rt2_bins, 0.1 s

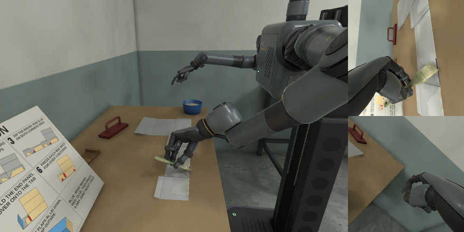R 502 -512 133, 18 2 -98, 97 14 18, 0, tips 35 77 94, 30 110 121, 6 40 65, -13 37 59. L 441 283 60, 43 49 -76, -75 66 1, 7, tips 17 -34 123, 24 -58 125, 6 -58 124, -14 -43 56. Base. Camera 358 841 440, 13 -92 -37, -99 -14 -1

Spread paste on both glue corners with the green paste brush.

0 128 128 128 128 128 128 255 128 128 128 128 128 128 128 128 128 128 128 128 131 126 128 128 128 128 255 128 128 128 128 128 128 128 128 128 128 128 128 128 128 128
